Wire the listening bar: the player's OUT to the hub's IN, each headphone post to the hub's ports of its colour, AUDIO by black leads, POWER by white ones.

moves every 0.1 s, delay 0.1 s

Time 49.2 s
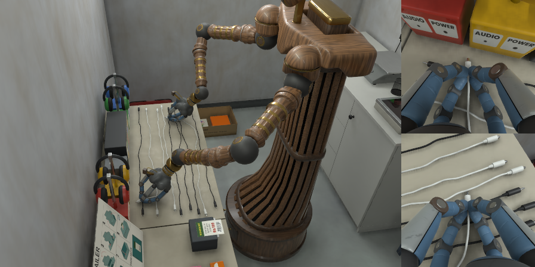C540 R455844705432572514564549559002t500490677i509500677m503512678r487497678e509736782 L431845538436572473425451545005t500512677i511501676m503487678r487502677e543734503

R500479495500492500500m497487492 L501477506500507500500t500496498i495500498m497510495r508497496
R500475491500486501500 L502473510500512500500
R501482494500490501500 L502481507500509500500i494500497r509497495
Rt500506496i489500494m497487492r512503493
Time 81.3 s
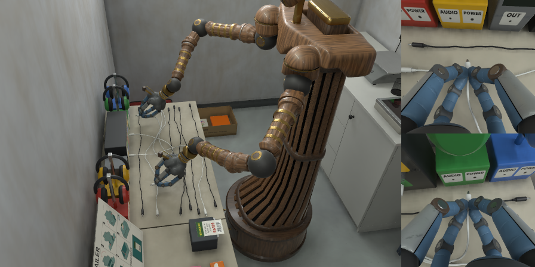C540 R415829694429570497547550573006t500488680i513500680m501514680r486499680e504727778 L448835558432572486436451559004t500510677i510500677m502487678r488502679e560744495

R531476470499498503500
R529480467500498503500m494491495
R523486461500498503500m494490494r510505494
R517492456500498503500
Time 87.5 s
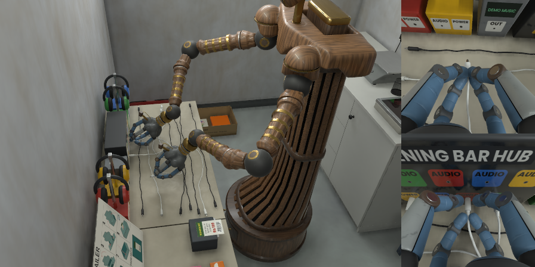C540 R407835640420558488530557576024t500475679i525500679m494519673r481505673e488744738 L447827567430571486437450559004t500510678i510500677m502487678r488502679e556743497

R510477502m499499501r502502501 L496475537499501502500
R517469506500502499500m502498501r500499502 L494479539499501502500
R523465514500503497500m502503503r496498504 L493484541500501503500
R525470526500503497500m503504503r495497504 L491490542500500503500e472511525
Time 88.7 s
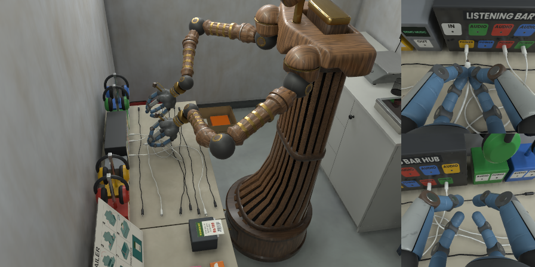C540 R429811677425566496544554572030t500475679i525500679m500525679r475500679e500723774 L433821617423562487445445563004t500510678i510500677m502487678r488502679e523753531

R517491548501503497500 L474523520500502503500
R516491548500503497500 L470524511500501502500
R515491545500504497500 L470522503
R510494527 L482513499
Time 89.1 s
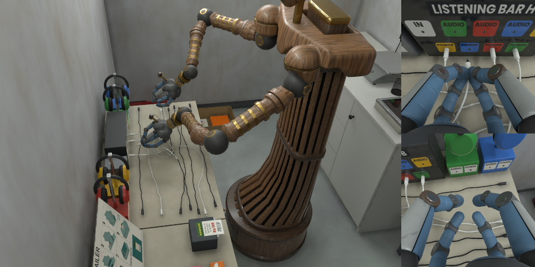C540 R437808699428569500549552570030t500475679i525500679m500525679r475500679e513715790 L421832627421559488448443564004t500510678i510500677m502487678r488502679e518758544

R504497508 L494504497501501501500
hold
R501499497501500500500 L501499497
R501499499
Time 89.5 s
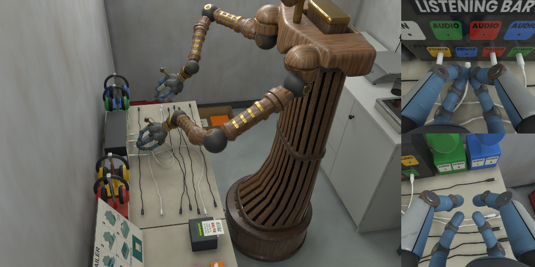C540 R439806706429570501552551569030t500475679i525500679m500525679r475500679e518711794 L416836627420559488449443564004t500510678i510500677m502487678r488502679e517760547

hold
hold
hold
hold
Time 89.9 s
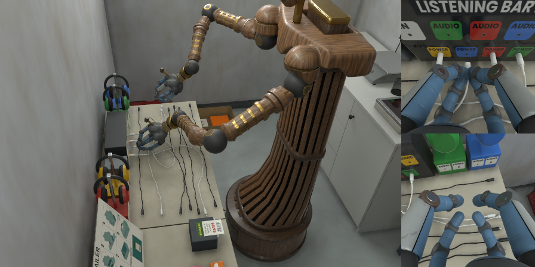C540 R439806706429570502552550569030t500475679i525500679m500525679r475500679e518711794 L416836627420559489449443564004t500510678i510500677m502487678r488502679e517760547

hold
L498500498
L494500497
L493500496
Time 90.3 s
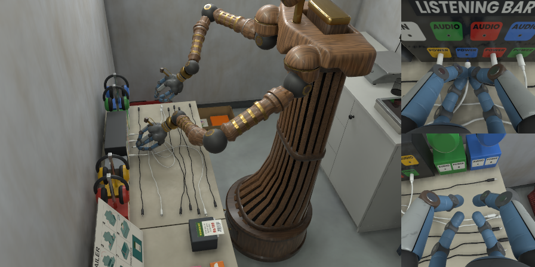C540 R439806706429570502552550569030t500475679i525500679m500525679r475500679e518711794 L415836626420559489449443564004t500510678i510500677m502487678r488502679e517760547

L494500496
L495502497
L496503498
L498502499
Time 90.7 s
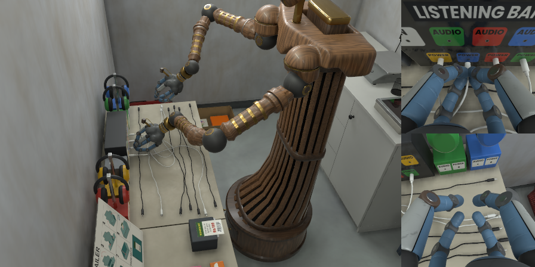C540 R439806706429570502552550569030t500475679i525500679m500525679r475500679e518711794 L412837625420559489449443564004t500510678i510500677m502487678r488502679e517759547

hold
L499498499
L498497498
L498497498
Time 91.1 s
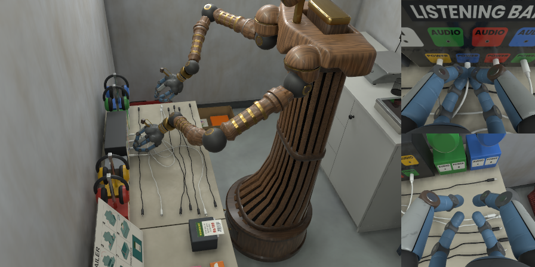C540 R439806706429570502552550569030t500475679i525500679m500525679r475500679e518711794 L412837625420559489449443564003t500510677i509499676m502487678r488502678e517760548

L498499498
Lm498515492
hold
hold
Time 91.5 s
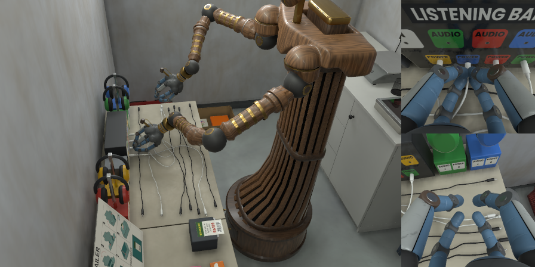C540 R439806706429570502552550569030t500475679i525500679m500525679r475500679e518711794 L411837625420559489449443564004t500510678i509499676m502486678r487502679e517759548

L497499498
L495499498
L494498498
R501499499 L493498497
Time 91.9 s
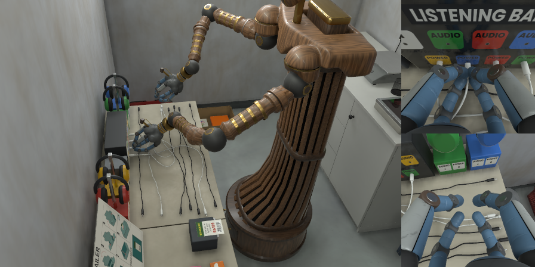C540 R439806706429570502552550569030t500475679i525500679m500525679r475500679e518711794 L411837625420559489449443564004t500510678i509499676m502486679r487502679e516759548

L492499496
L492499497
L493499497
L491498496
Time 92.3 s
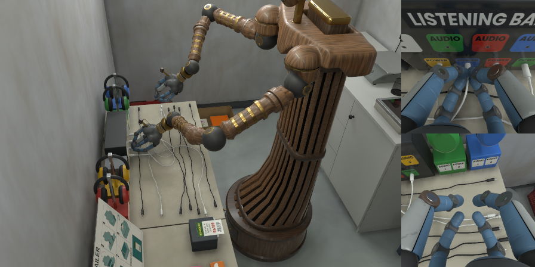C540 R439806706429570502552550569030t500475679i525500679m500525679r475500679e518711794 L409837625420560489448443564004t500510677i509499676m502486679r487501678e516759549

hold
Lt500496498i495501497m499511495r510499495
Lt500498499i497501498m499509496r508499496
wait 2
R499500499500503499500 L495500497t500502499i501501499m499505496r504500497
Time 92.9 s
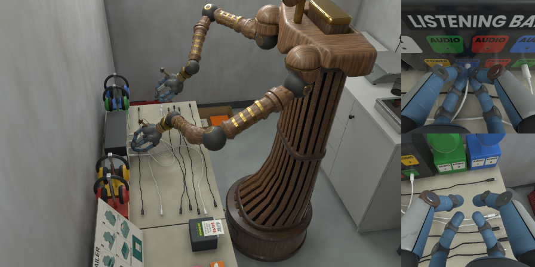C540 R439806706429570502552550569030t500475679i525500679m500525679r475500679e518711794 L409837625421560489448443564006t500510678i510499677m501485679r486500679e516759549

R498501499500505499500 L498500497t500509500i509501501m499496498r496500499
R497502499500506499500 L499500498t500514501i514501502m499491500r490500500
R498502500500506499500 L501499498m499490501r489499501
R499501500500506499500 L503499499t500507501m499491501r490499501
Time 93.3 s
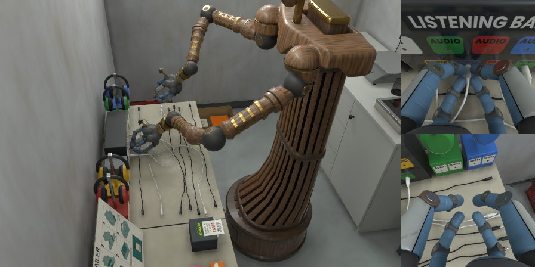C540 R438807707430572507557550565030t500475679i525500679m500525679r475500679e516712792 L408837625420559489449443564022t500521678i520499678m500480678r480501678e516759549

R500501500500505499500 L505498500m500496501r495500501
R499501500500505499500 L504494500m500499500r499500500
R498501499499506499500 L504490500
R497501499499506499500 L504484500m500501500
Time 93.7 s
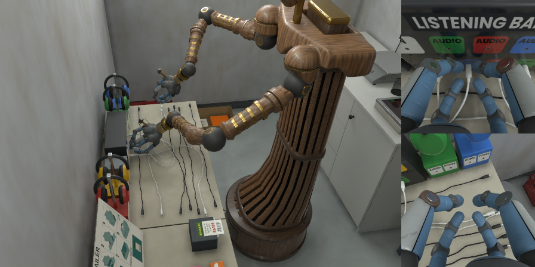C540 R437808707433573512564549560030t500475679i525500679m500525679r475500679e513714790 L409835625420559489449443564032t500525679i525499679m500474679r474500679e516759548

R497501500500506499500 L507479500
R498501500500506499500 L514472499500499500500
R498501499500506499500 L521469497500497500500
R498501499500506499500 L523474485501492498500
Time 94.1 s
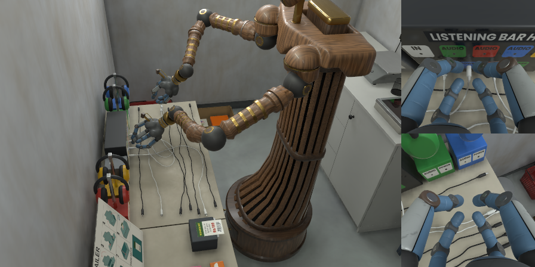C540 R435809708435574517569549554030t500475679i525500679m500525679r475500679e511716787 L413827625420559488449443564031t500525679i525499679m500475679r474500679e516754545

R498501500500506499500 L522482470503486497500
R497501500500506499500 L520488462503483496500
R498502499500506499500 L519491459503482496500
R498502500500505500500 L517493459502482496500e510507489
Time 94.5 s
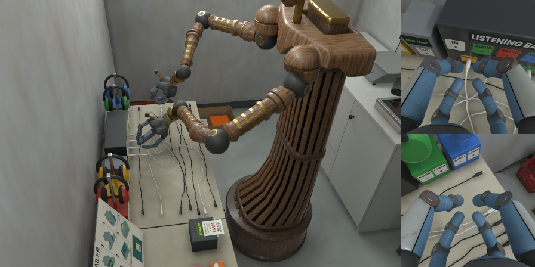C540 R434810708438575523575547546030t500475679i525500679m500525679r475500679e508718784 L423818612426563475434443550031t500525679i525500679m500475679r474500679e519753538

R498501501500505499500 L517495458502482496500
R498501500500506499500 L517495458503482496500
R497501499500506499500 L516495457503482496500
R497501499500506499500 L516497457502482496500
